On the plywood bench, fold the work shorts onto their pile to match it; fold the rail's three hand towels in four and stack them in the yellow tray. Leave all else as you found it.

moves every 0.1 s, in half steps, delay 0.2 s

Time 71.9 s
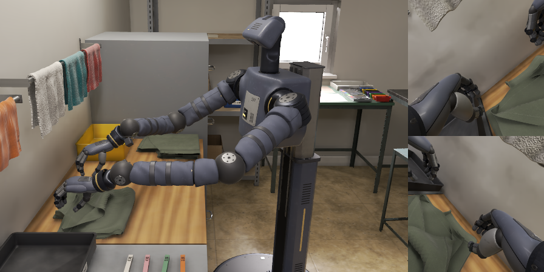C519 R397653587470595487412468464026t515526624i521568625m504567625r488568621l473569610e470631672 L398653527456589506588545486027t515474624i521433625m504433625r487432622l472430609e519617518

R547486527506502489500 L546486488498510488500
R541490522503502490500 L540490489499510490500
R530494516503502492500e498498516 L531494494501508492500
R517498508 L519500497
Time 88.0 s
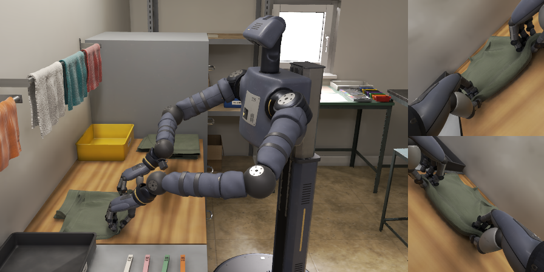C519 R432677585483598495406482472003t518541622i527559625m504560624r487558622l472557609e467625675 L433677537482598503596519481003t518459621i521441626m504441625r487445623l472445609e539622505

Li497525489m500514494
R500508500l501499500 Lt502468482r500503499l501501500
Rr500496499 L502512498i499526489l501501500
Lr500503499
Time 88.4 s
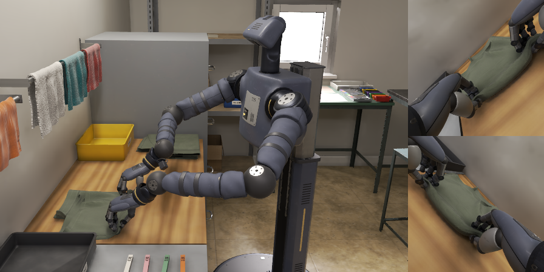C519 R432677585483598495406482472003t518541622i527558625m504559625r487558622l472557609e466625675 L433677537481598503596519481002t517459622i521441626m503442625r487447622l472447609e539622505

Lm502514494r501503499l500501500
Rr501492497 Lt503467481i498526488l500501500
Lt503466481r501503499l500501500
L502512498
Rt502534480 Li497526488r500503499l500501500
Rr501493497 L502510498m500514493
R500498500 L502502500r500503499
R498488500 L500492500501500496500
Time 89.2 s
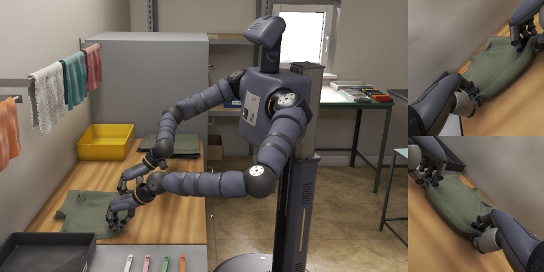C519 R432677585483598495406482472003t518541622i527558625m504559624r487555622l473556609e466625675 L433677537482598503596519481002t518459622i522441626m504442626r487448622l473449609e539622505

R494472499m501489495 L496476497i498527488
R494458499i493479491 L494460497501500496500
R494450501 L494452499m502513494
R496450501t502535480 L496450501r501502499
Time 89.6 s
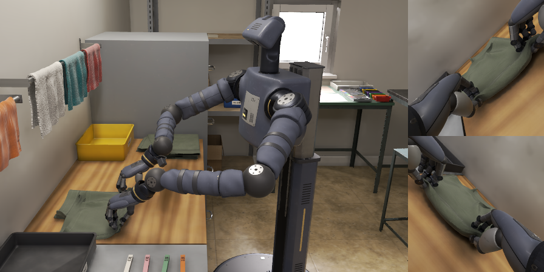C519 R431673585484599495406483472003t519541622i527558625m504559625r487553621l473556609e466624675 L432674537483599503597517481001t518459622i521441627m503444626r487449622l473449609e539621505

R494450499500500498500i490481492l500499500e488472500 L496452499500500498500i499528487l500501500
R494452499m500488495e488470500 L494450499t503466480r500502500
R494452499i493478490 L496452499m501513493
R496452499i501475489 L496452499
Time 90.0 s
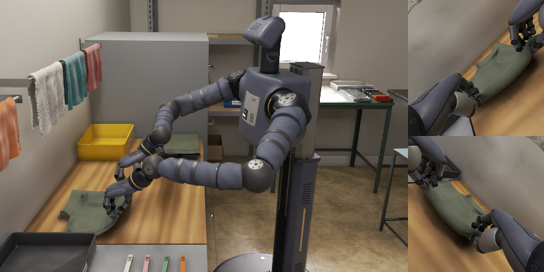C519 R430662585485599495405484472001t518543622i519561626m504557624r487551620l473555609e463617676 L431662537485599503597515481001t518459622i522441627m504444626r487450622l473450609e537616503

R498450500 L496452499
R498450500i502474489 L496450499
R496452499 L498452500500500498500
R498452500502500498500l500499500 L498452500
